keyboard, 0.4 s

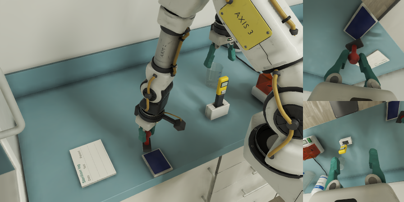R 200 413 674, 0 100 0, -89 0 -45, 72. L -16 582 539, -14 98 11, -63 0 -78, 21. Camera 686, 0 65 76, 100 0 0

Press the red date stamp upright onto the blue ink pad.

L> d25 f24 s20 x3
